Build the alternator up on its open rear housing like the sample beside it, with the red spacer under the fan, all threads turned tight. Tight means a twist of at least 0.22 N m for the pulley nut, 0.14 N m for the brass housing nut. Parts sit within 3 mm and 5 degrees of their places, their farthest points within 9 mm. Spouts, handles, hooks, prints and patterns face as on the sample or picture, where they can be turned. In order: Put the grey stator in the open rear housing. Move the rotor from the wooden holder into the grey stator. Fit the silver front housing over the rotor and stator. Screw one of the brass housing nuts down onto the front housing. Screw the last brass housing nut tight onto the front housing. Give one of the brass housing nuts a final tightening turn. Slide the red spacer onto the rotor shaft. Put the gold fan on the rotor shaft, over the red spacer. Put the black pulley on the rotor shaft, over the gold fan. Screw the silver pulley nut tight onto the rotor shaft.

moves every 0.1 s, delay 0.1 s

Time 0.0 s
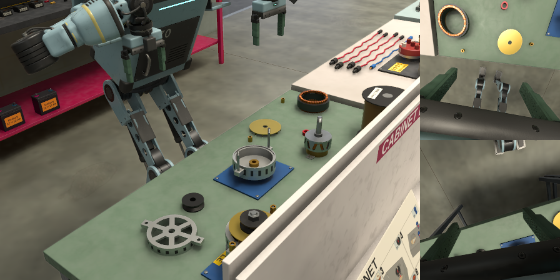C531 R447636577500600500573500568110e378605552 L541626618500600499427500431110e573589686

hold
B501499500
B502495501
B504491502
B507486503
B509482504
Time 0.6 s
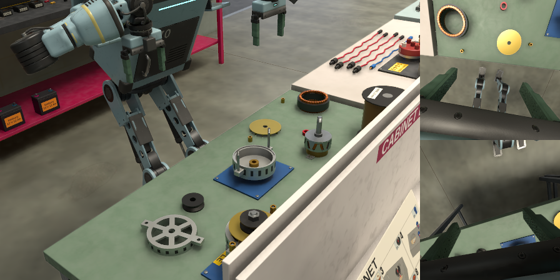C531 R446636575500600500573500569110e377605548 L541626615500600499427500431110e572589683

B511478505
B513474506
B514471506
B515469506
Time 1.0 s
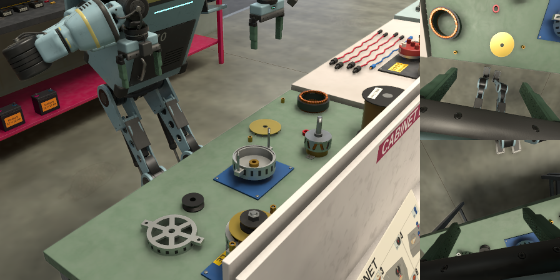C531 R444636564500600500572500570110e375605536 L538626606500600499429500430110e568589674

B516467507
B518465508
B518463508
B518462508
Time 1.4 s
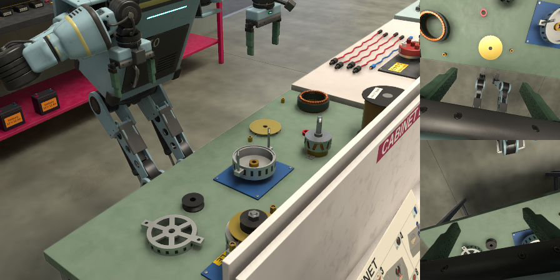C531 R441636549500600500570500571110e373605518 L534626593500600499430500428110e562589661

B518463508
B519464508
B518465508
B517466507
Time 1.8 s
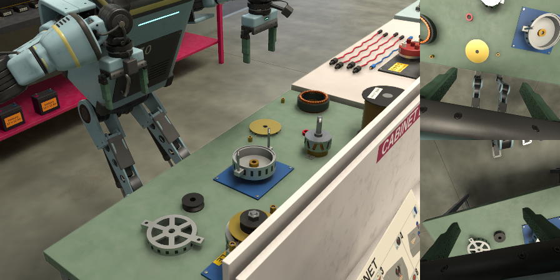C531 R438636532500600500568500573110e371605500 L530626578500600499432500427110e557589647

B516468507
B514471506
B512474506
B511477505
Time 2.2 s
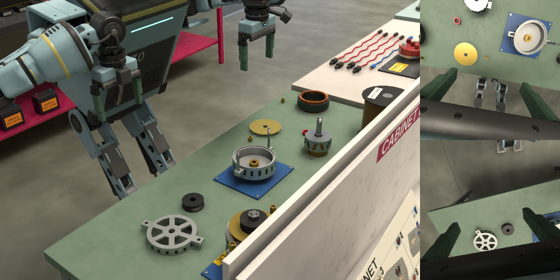C531 R436636517500600500567500574110e369605485 L527626565500600500433500425110e552589636

B509481504
B507486503
B505490502
B503495501
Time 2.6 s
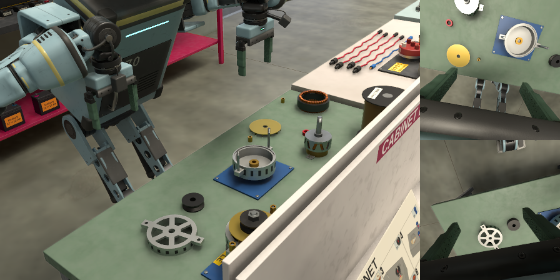C531 R435636509500600500566500575110e369605477 L525626558500600500434500425110e550589630

hold
hold
R506502493500499500460 L506501509500497500460
R513505483500498500460 L513503518500493500460
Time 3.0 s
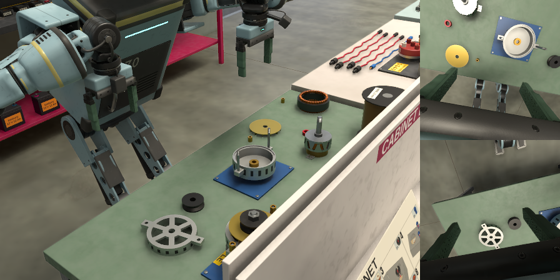C531 R436636507500600500565500576106e369605477 L526626559500600500436500423109e551589631

R521510474500497500462 L522507528500488500460
R527514467500496500500 L528509537500485500460
R530518464500496500500 L531510542500483500463
R530521463499495500500 L531511542500483500500e502507548
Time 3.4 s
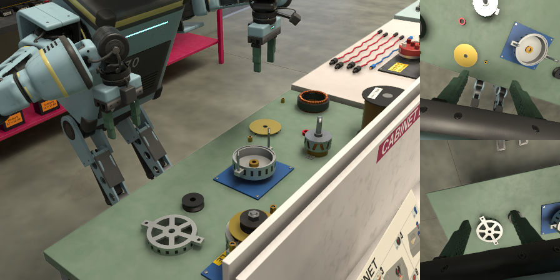C531 R445641496500600501562499579068e374609476 L536629571500600499450499413059e554593648

R529525463499495500500e517509499 L531513542501483500500e499506546
R527528464499495500500e517509500 L531514542501482500500
R526531467499495499500e515509500 L530515541501482500500
R524537470500495499500 L530518541501483500500
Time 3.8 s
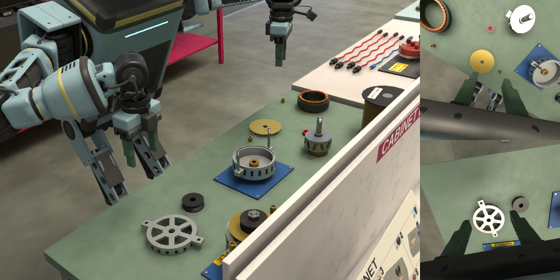C531 R456652479500600500556500583068e382614475 L550635589500600500475500403043e553596667

R522540473499495500500 L530518541500483499500
R518543477499495500500 L530520540500482499500
R514546483499496499500 L529523539501483500500
R510546488499496499500 L528524539501483500500
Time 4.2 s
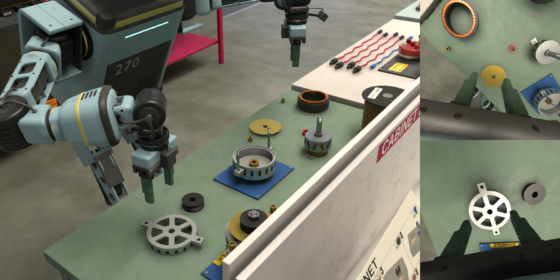C531 R464670468500600500550500587068e388621476 L564644606500600500501500400043e549601683

R506538493500496500500 L526527537500483500500
R503527497500497500500 L525531536500482499500e488505523
R501515499 L524535533500482499500
L521538529500483500500
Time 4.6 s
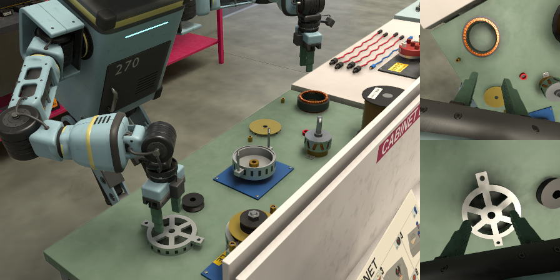C531 R467685466500600500546500589068e391626477 L578658623500600500531499405043e545604693

L517542523501484500500
L513543518501484499500
L507537511500487499500
L503528505500491500500
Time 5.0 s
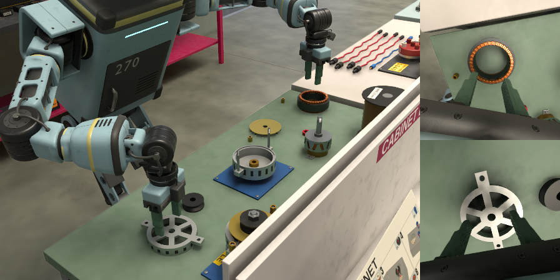C531 R467685466500600500546500589068e390626477 L584675630500600500551500414043e543608695

L501514501500495500500
hold
L500500500
hold
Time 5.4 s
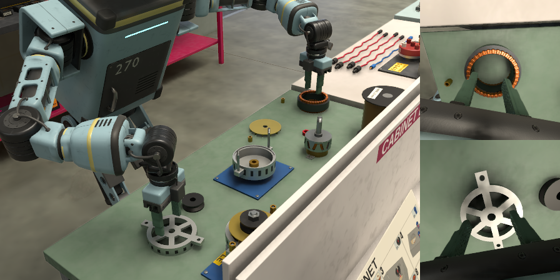C531 R467685466500600500546500589068e390626477 L584680631500600500556500417043e544609695

L500501500
L501507497499500499500
L502513495
L501517497
L501519499
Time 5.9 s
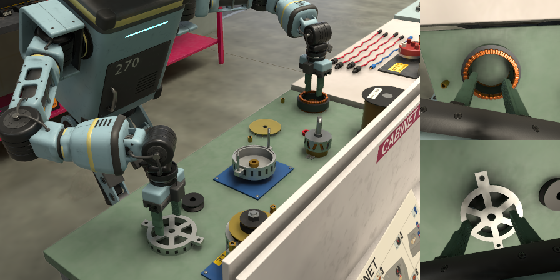C531 R467685465500600500546500589068e390626477 L585685629501600499556499417043e544610693

L500520500
L500517500
L500510500
L500503500
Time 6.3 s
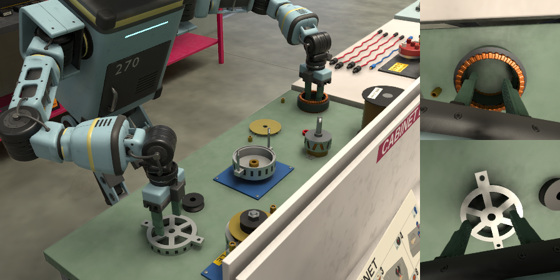C531 R467685466500600500546500589068e390626477 L585692629501600499556499417043e545613692

hold
hold
L500500499500500500531
L501500498
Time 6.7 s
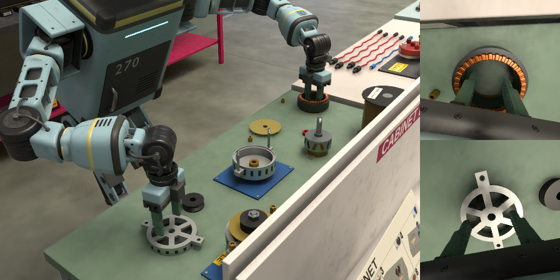C531 R467685466500600500546500589068e390626477 L585692629501600499556499417044e545613692

hold
hold
hold
hold
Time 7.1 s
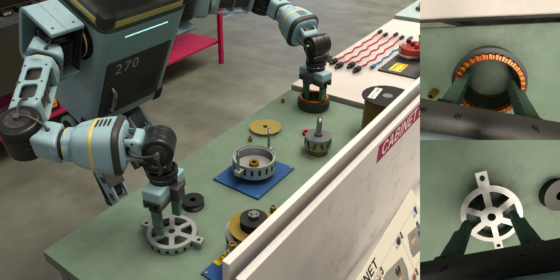C531 R467685466500600500546500589068e390626477 L585692629501600498556498417065e545613692

L500500501
L500497500
L499489499e502494498
L498478496
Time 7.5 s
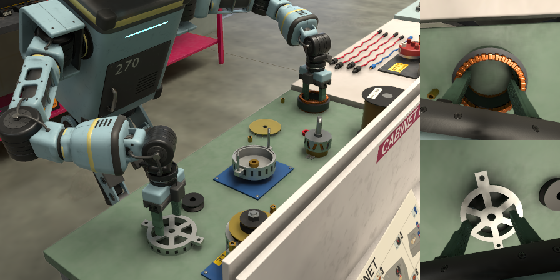C531 R467685466500600500546500589068e390626477 L585691629501600499556499417065e545612692

L494465487
L489458478
L484459468
L480464461
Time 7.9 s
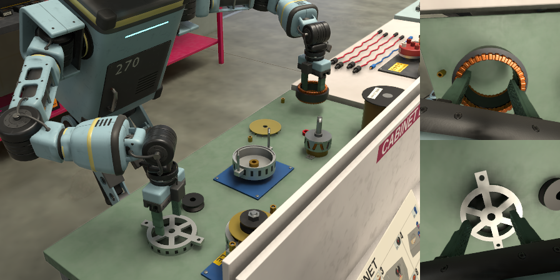C531 R467685466500600500546500589068e390626477 L580676621501600499556499417065e546608690

L477470457
L476474456e512493474
L475477455e512493471
L475479455e512493466
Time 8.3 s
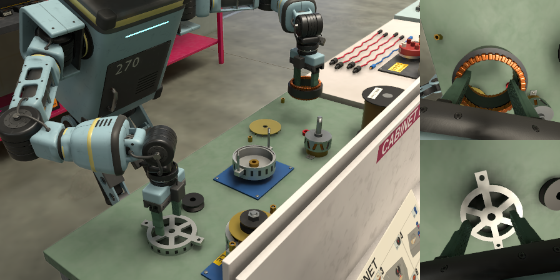C531 R467685465500600500546500589068e390625477 L569665603501600500556499417065e551606678

L474482454
L474484454
L474485453
L474486453
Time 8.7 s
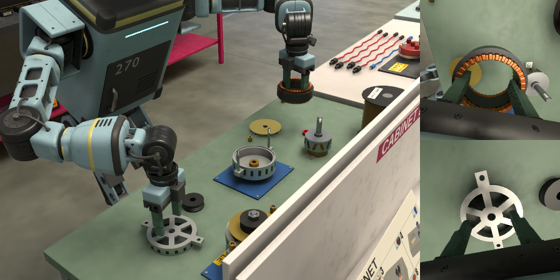C531 R467685465500600500546500589068e390626477 L557659583501600500556500417065e554605660

L473487453e503493455
L473488453e500492454
L473489453e497494454
L473490453499500501500
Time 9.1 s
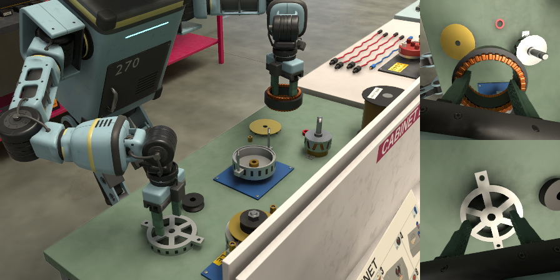C531 R467685465500600500546500589068e390626477 L544654563501600500556500417065e554602640

L473492453
L473493453
L473494453
L473497453
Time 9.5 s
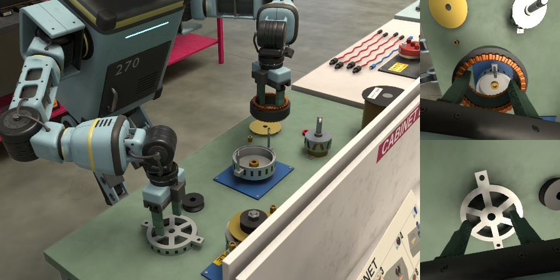C531 R467685465500600500546500589068e390626477 L530653540500600500556500417065e548602619

L474503456
L478513462
L487530478500500500500
L496542494
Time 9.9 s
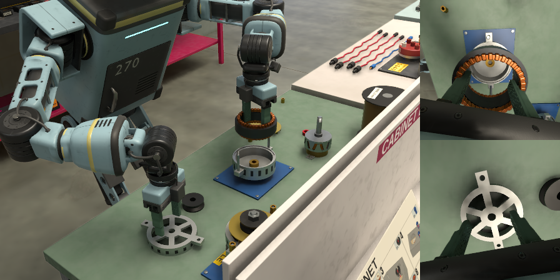C531 R467685465500600500546500589068e390626477 L522659527500600500556500417065e538605603

R500500501 L501541502
L501529502
L500514501
hold
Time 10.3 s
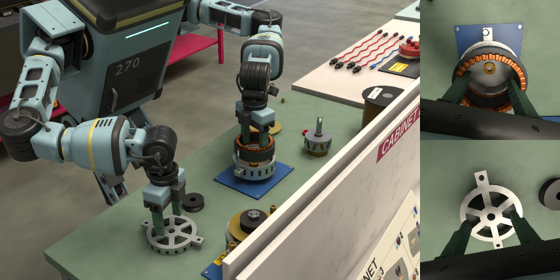C531 R467685466500600500546500589068e390626477 L522674527500600500556500417065e538613603

hold
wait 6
L500498500
L500500501499500499500
L499503502498500498500
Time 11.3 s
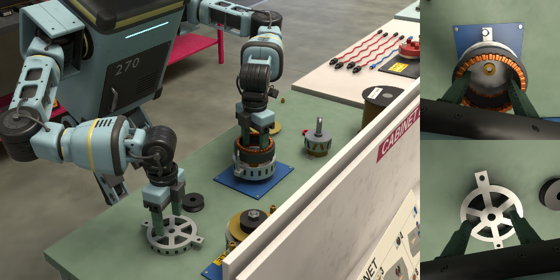C531 R467685465500600500546500589068e390626477 L522675528501600499556499417065e538613604

L499505502
L500506501
L501507500
L500507500
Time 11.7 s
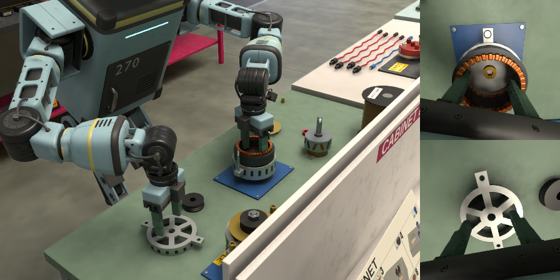C531 R467685466500600500546500589068e390626477 L522678528502600498556498417065e538615604

hold
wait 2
L500501500
hold
L500502500
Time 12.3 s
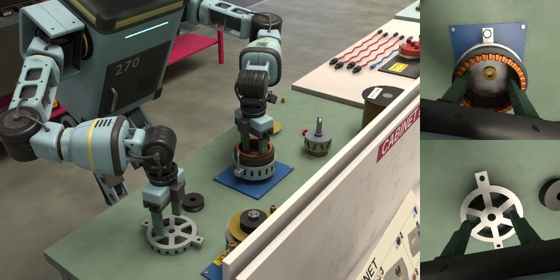C531 R467685466500600500546500589068e390626477 L522678528502600499556498417065e538615604

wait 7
L500506500
L500510500
L500511500
hold
L500507500
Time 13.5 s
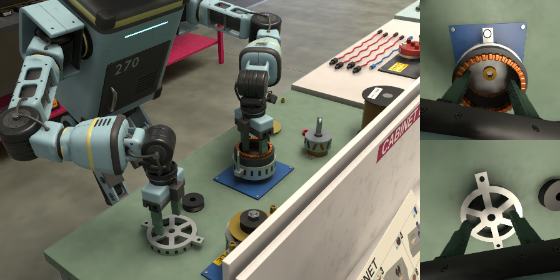C531 R466685466500600500546500589068e390626477 L522678528502600499556498417065e538615604

L500504500
L500503500
hold
hold
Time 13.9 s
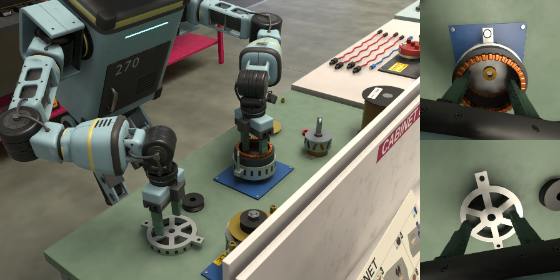C531 R467685466500600500546500589068e390626477 L522678528502600499556498417065e538615604

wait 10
L500503500499500500490
L500503500499500500490
L500503500499500500490
L501503500499500500487
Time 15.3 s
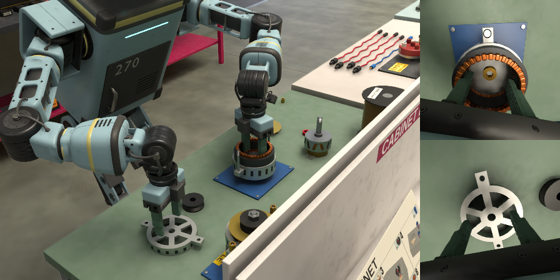C531 R467685466500600500546500589068e390626477 L522679528502600498556498417055e538615604

hold
L500501500500500500500
L500497500
L500488500
